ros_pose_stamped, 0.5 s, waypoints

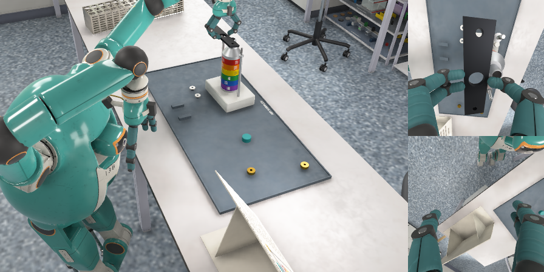R 319 -191 367, 0 0 -100, 1 100 0, 126, tips 0 -75 146, 12 74 147, -12 74 147. L 407 525 299, -1 0 -100, 78 62 -1, 36, tips 0 27 130, 12 -26 130, -12 -26 130. Base. Camera 630 -973 1108, -14 74 -65, 98 20 1
right_pose: {position: {x: 0.3192, y: -0.1912, z: 0.3668}, orientation: {x: 0.003, y: 1.000, z: 0.000, w: 0.002}}
right_gripper: {position: 0.1261}
right_thumb: {thumb_x: 0.0000, thumb_y: -0.0749, thumb_z: 0.1456}
right_index: {index_x: 0.0115, index_y: 0.0736, index_z: 0.1467}
right_middle: {middle_x: -0.0115, middle_y: 0.0736, middle_z: 0.1467}
left_pose: {position: {x: 0.4069, y: 0.5253, z: 0.2993}, orientation: {x: -0.435, y: -0.901, z: 0.002, w: 0.003}}
left_gripper: {position: 0.0359}
left_thumb: {thumb_x: 0.0000, thumb_y: 0.0274, thumb_z: 0.1300}
left_index: {index_x: 0.0115, index_y: -0.0256, index_z: 0.1301}
left_middle: {middle_x: -0.0115, middle_y: -0.0256, middle_z: 0.1302}
base: {forward: 0.0000, left: 0.0000, turn_left: 0.000}

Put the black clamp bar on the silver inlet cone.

right_pose: {position: {x: 0.3192, y: -0.1914, z: 0.3668}, orientation: {x: 0.003, y: 1.000, z: 0.000, w: 0.002}}
left_pose: {position: {x: 0.4254, y: 0.5393, z: 0.2978}, orientation: {x: -0.435, y: -0.899, z: -0.044, w: -0.018}}
left_gripper: {position: 0.0209}
left_thumb: {thumb_x: 0.0000, thumb_y: 0.0208, thumb_z: 0.1271}
left_index: {index_x: 0.0115, index_y: -0.0212, index_z: 0.1288}
left_middle: {middle_x: -0.0115, middle_y: -0.0211, middle_z: 0.1288}
base: {forward: 0.0000, left: -0.0001, turn_left: 0.000}
